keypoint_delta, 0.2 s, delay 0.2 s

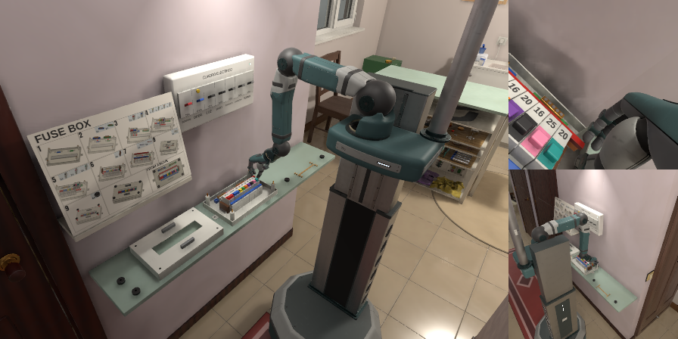R 28 875 1261, -4 99 9, -75 -9 66, 17, tips 15 31 125, 21 63 126, 4 62 125. Base. Camera 936, 1 56 83, 100 -3 0

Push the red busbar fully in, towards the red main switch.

R507501509508499500502498506t500500500 B500500500
